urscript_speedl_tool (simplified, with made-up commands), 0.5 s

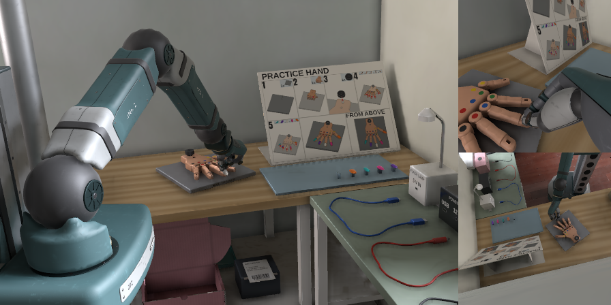R -45 545 1476, -32 82 48, 85 2 52, 0, tips 14 39 125, 17 50 125, 6 44 74. Base. Camera 591, -2 32 95, 100 6 0

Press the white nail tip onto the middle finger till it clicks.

speedl(in_tool([0.003, -0.001, 0.003, 0.00, 0.00, 0.00]), a=5)
rq_move(254)
set_thumb([0.000, 0.000, 0.000])
set_index([0.000, 0.000, 0.000])
set_middle([0.000, 0.000, 0.000])
set_base([0.000, 0.000, 0.000])
